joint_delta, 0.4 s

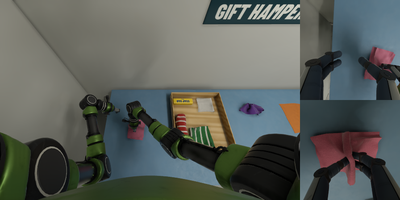R joints -41 21 53 24 -98 44, 404 109 48, 10 0 -99, 99 -9 10, 0, tips 0 -8 143, 12 9 145, -12 10 145. L joints 19 -2 99 42 -99 75, 474 273 153, 18 0 -98, 2 -100 1, 39, tips 0 29 146, 12 -27 147, -12 -27 147. Torso joints 801. Base. Head 0 60. Camera 100 2 989, 49 0 -87, 0 -100 0

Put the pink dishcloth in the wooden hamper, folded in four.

R493470598496449533501t500506498i500495498m500495498 L500500500500500500501t500500500i500500500m500500500 B500500500 E500500
